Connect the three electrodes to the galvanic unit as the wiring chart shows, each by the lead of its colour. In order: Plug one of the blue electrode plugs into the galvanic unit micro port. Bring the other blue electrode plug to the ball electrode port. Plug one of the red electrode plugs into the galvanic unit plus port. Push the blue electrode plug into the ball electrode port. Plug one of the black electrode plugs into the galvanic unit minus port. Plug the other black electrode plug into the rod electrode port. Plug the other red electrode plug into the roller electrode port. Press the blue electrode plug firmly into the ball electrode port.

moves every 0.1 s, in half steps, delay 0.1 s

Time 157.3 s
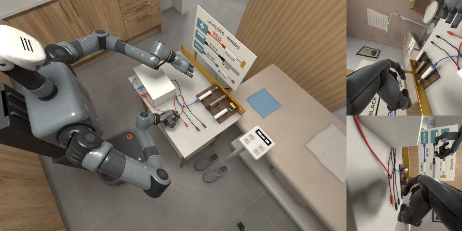C567 R509740344568566469556479580010t517528608i526565609m506544574r487541566e484680257 L522704410551579533429517568014t518475607i526433609m506457575r487460566e398679442

R590506487499534498500e507508529 L461450579506500492500
R586506486499534498500e506510532 L459448579508500491500
R579506486499534498500e506510534 L459446579508500491500
R571506487498532501500e505510536 L459450579506500492500e439442521
R554504492500524500500e504506528 L461450579506500492500
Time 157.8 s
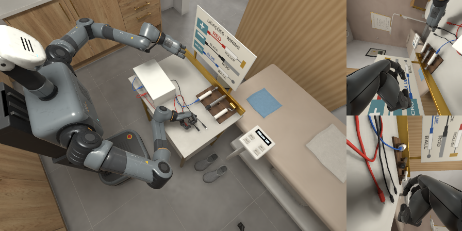C567 R532742339555565449579479558010t517528608i526565609m506544574r487541566e486683265 L511689431557573538431519570014t518475607i526433609m506457575r487460567e381667451

R534502494499514498500 L465452571506500492500
R517500495499506498500 L473464554505500494500
R506498498500502500500 L481476535503500495500
R500500500 L491488517
hold
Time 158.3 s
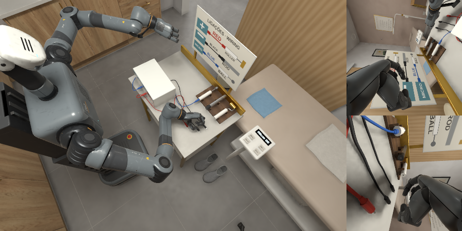C567 R541743338548565441586479547010t517528608i526565609m506544574r487541566e486684269 L503678448562567541432520571014t518475607i526433609m506457575r487460566e369655453

hold
hold
R498514499
R497528497500498500500
R496536495500496500500
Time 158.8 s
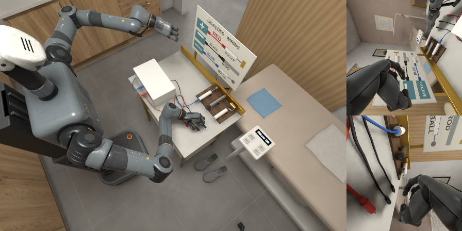C567 R541744338548565442586479548010t517528608i526565609m506544574r487541566e486684269 L503678449562567541432520571014t518475607i526433609m506457575r487460567e369655453

R496540495502496499500
R497534497
R498528499
R500520500
R500514500
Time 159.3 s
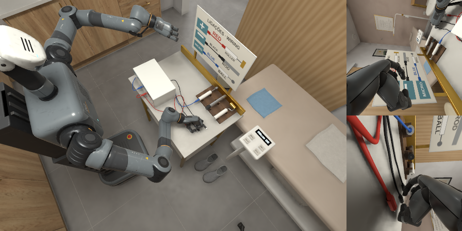C567 R540753337550566443584479549010t517528608i526565609m506544574r487541566e484688270 L503678449562567541432520571014t518475607i526433609m506457575r487460567e369655453

hold
R499506498t501500500
hold
hold
R499506498498500501500t501504500i500495500
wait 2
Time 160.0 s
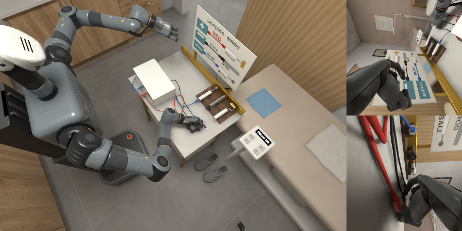C567 R540754337550565443584478549010t516528608i526565609m506544574r487541566e484689271 L502678449562567541432520571014t518475607i526433609m506457575r487460567e369655453

Rt500502500i499495500
hold
R497506497t500501500i499495500
Rt500502500i499495500
Rt500503500i499495500
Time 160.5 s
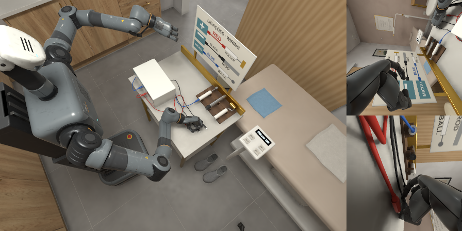C567 R541754337550565443584478549003t517533608i525560609m506544574r487541566e484689271 L502678449562567541432520571014t518475607i526433609m506457575r487460567e369655453

Rt500504500i499495500
Rt500499499i500499499
Rt501504497i500494496m500499499r500500499
Rt502510494i499489493m500500497r500500497 L502500499
Rt503514493i499486492
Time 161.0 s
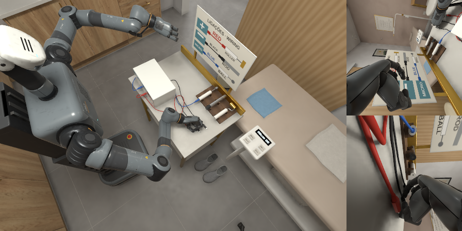C567 R541754337550565443584478549000t517534607i525558609m506544574r487541566e484689271 L502678449562567541432520571014t518475607i526433609m506457575r487460567e369655453

Rm500500497r500500497
Rm500500497r500500497
Rt503514493i499486492m500500497
Rm500500497r500500497
Rm500500497r500500497
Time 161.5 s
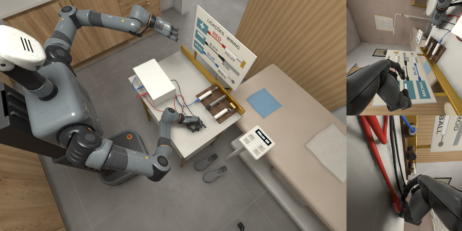C567 R540754337550565443584478549000t517535607i525557608m506544569r487541561e484689271 L503678449562567541432520571014t518475607i526433609m506457575r487460566e369655453

hold
R499500496m500500497r500501497
R502488493
R509478483
R518474469t502510496i499489494m500501498r500501499e508474472
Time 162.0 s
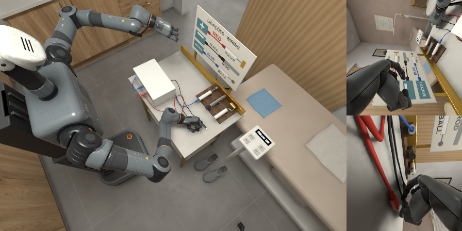C567 R541753336550565443584479549000t517535607i525557609m506544565r487542557e484688270 L503678449562567541432520571014t518475607i526433609m506457575r487460567e369655453

R526478454500502500500t502505497i500493496e506470465
R531482444500504500500r500501499e502472460
R531490438501504502500t502506497e498476459
R528492435501504502500e495478457
R524492434500504500500e495474457
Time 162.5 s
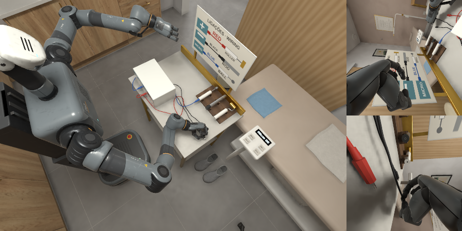C567 R548748322548566442586479547000t517534607i525557609m506545563r486543556e485681260 L503678449562567541432520571014t518475607i526433609m506457575r487460567e369655453

R519494433
R516496430
R512498429
R508496431
R506498429
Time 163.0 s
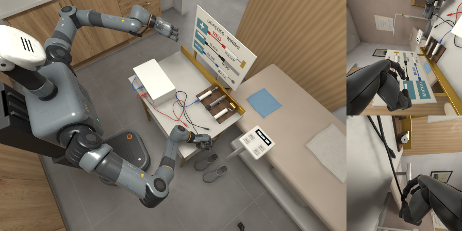C567 R553747304547566441586479546000t517534607i525557609m506545563r486543556e482675248 L503678449562567541432520571014t518475607i526433609m506457575r487460567e369655453

R504498430
R503500428
R503498428e484468467
R504500430e484464469
R502498439
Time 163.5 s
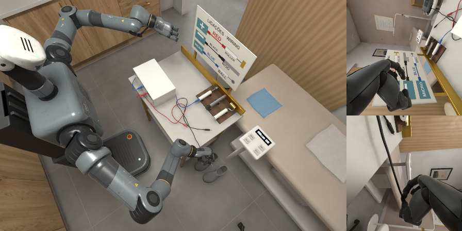C567 R554746285547566441586479546000t517534607i525557609m506545563r486543556e477667237 L503678449562567541432520571014t518475607i526433609m506457575r487460566e369655453

R500500452
R501500470
hold
R501500498
hold
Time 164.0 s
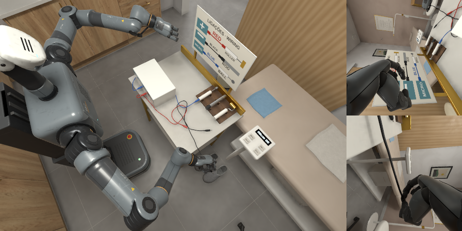C567 R554747276547566441586479546000t517534607i525557609m506545563r486543556e474662232 L503678449562567541432520571014t518475607i526433609m506457575r487460567e369655453

hold
hold
hold
hold
R486498502500496500500
R468496506500488500500
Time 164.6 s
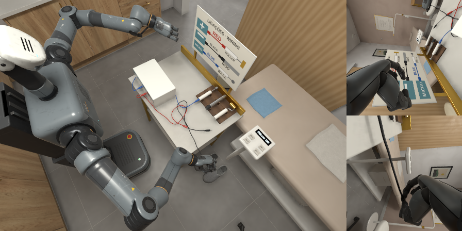C567 R554747276547566441586479546000t517534607i525557609m506545563r486543556e474662232 L503678449562567541432520571014t518475607i526433609m506457575r487460567e369655453

R444496509500478500500
R424496513500470500500i500493496
R410494515502464501500
R409494515502462501500t502509497i499491495
R409494517500464500500t502510496i499490494
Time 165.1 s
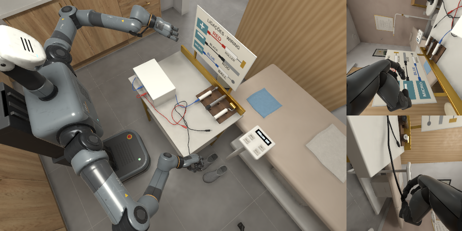C567 R536745279560566455572479566000t517534607i525557609m506545563r486543556e468655226 L503678449562567541432520571014t518475607i526433609m506457575r487460567e369655453

R410496521500464500500t502512495i499489493
R412496527502462501500t503513494i499487492
R414496533502462501500t503514493i499486491
R418496540501464502500
R420496545501464502500t504515492i499485490
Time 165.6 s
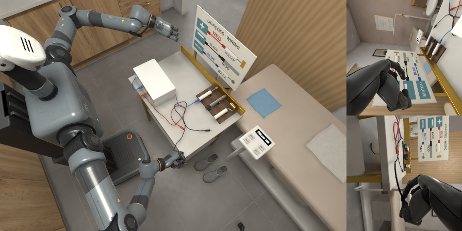C567 R513744287572566478546479586000t516535607i525557609m506545563r486543556e462647221 L503678449562567541432520571014t518475607i526433609m506457575r487460567e369655453

R422496551501462502500
R424498553500462500500
R424498553500462500500
R423496555502462501500e504502501
R423496555502462501500e507506504
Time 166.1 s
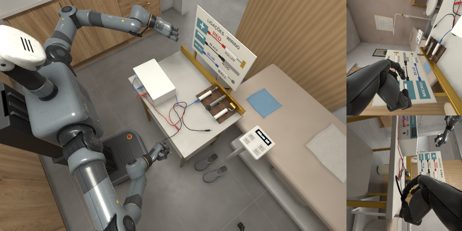C567 R492743301575566503514480597000t517535607i525557609m506545563r486543556e460647220 L503678449562567541432520571014t518475607i526433609m506457575r487460567e369655453

R425496556501462502500
R425498556501462502500
R426498558501464502500
R426496560501466502500
R429496561501466502500
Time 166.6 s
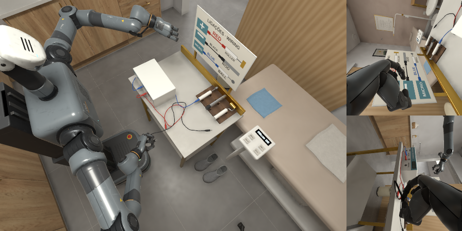C567 R471742317570566528481479596000t517535607i525557609m506545563r486543556e462651221 L503678449562567541432520571014t518475607i526433609m506457575r487460567e369655453

R430496565500466500500
R431496567500468500500
R433496567501468502500e522548525
R430496565501468502500e523550528
R430496565501468502500e523554533
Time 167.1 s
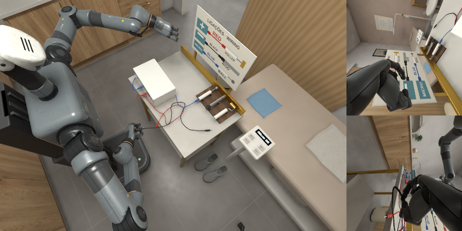C567 R451741335558566548453480586000t517535607i525557609m506545563r486543556e466662225 L503678449562567541432520571014t518475607i526433609m506457575r487460567e369655453

R432496565501468502500e516558533
R435496568501468502500e519560542
R436496570501470502500e523562554
R438494571500480500500e522568566
R438494571500490500500e520570578
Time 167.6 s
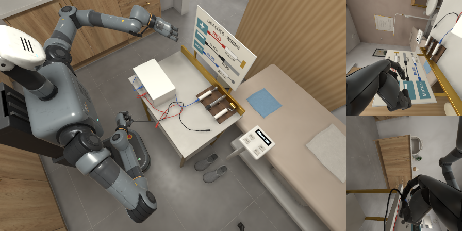C567 R433741354542566562431479569000t517535607i525556609m506545563r486543556e471679236 L503678449562567541432520571014t518475607i526433609m506457575r487460567e369655453

R441496573e515570590
R441498574e507570598
R443496574
R446496577498502501500
R449496580
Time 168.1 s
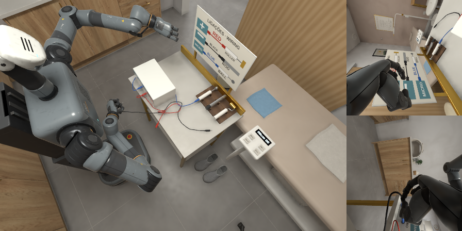C567 R417740375541566563429479567000t516535607i525556609m506545563r486543556e474698261 L503678449562567541432520570014t518475607i526433609m506457575r487460567e369655453

R456494581500504500500e473544596
R472494586500512500500e467536592
R494494590500520500500e461532583
R520494586500526500500e460526569
R540494578500530500500e466518554
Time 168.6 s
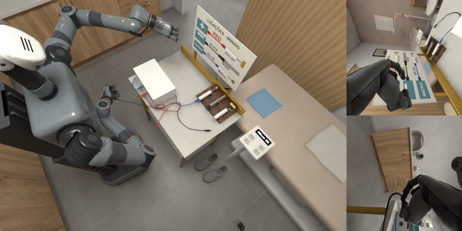C567 R410738398548566558437480575000t516535607i525556609m506545563r486543556e465710286 L503678449562567541432520570014t518475607i526433609m506457575r487460567e369655453

R554496567501528502500e476508543
R560498559502524501500
R561500550502522499500
R560502545500518500500
R550502533500514500500
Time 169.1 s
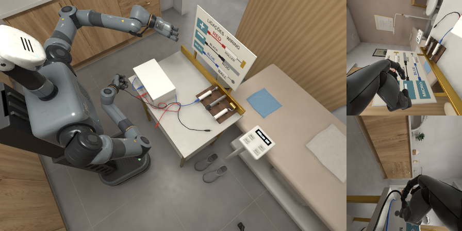C567 R425738414559566545456479587000t516535607i525556609m506545563r486543556e459712298 L503678449562567541432520571014t518475607i526433609m506457575r487460567e369655453

R534502523502510499500t504514494i499486491
R518500511t504513494i499487491
Rt503508497i499491494
Rt503507497i499492495
hold
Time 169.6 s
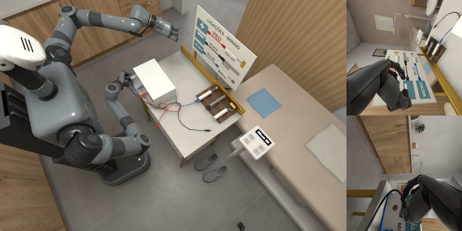C567 R431738419562566542461479590000t517535608i525556609m506545563r486543556e458712301 L503678449562567541432520571014t518475607i526433609m506457575r487460566e369655453

R500502500i499491495
R502512499t502508496
R504522501498502501500i499491494
R507530502t502509496e499500502
R507530504498502501500
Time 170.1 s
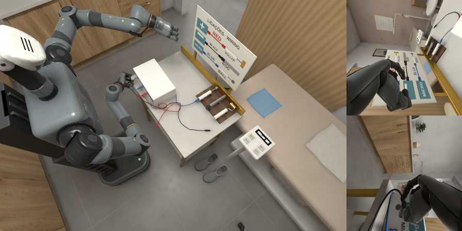C567 R432741419562566541462479590000t517534608i525556609m506545563r486543556e458712301 L503678449562567541432520571014t518475607i526433609m506457575r487460566e369655453

R509524503
R507516504
hold
hold
hold
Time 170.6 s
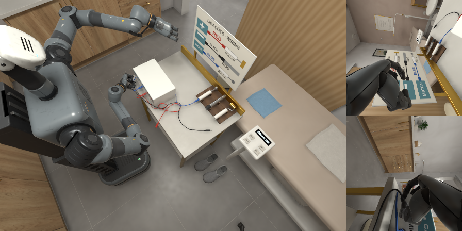C567 R434746420562567540463480591000t517534608i525556609m506545563r486543556e457712301 L503678449562567541432520571014t518475607i526433609m506457575r487460567e369655453

R502500499
R502500501
R506500505
R506500505
R507500504
R507498504
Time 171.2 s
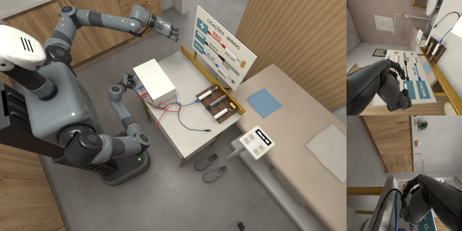C567 R434746420562567540463480591000t517534608i525556609m506545563r486543556e458712301 L503678449562567541432520571014t518475607i526433609m506457575r487460567e369655453

R507498504
R507500504
R507500504t502510496i499490494
R507500504t502512495i499489493
R509500503t503514494i499487492
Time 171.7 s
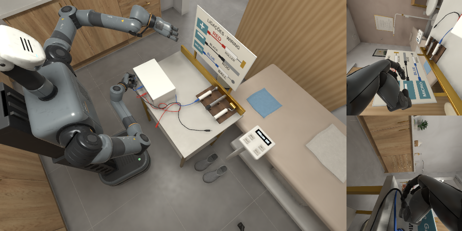C567 R436746421562567541463480591000t517534608i525556609m506545563r486543556e458712302 L502678449562567541432520571014t518475607i526433609m506457575r487460567e369655453

R512500505t503515493i499486491
Rt504517491i499484489
R507502504t504519490i499483488
hold
hold
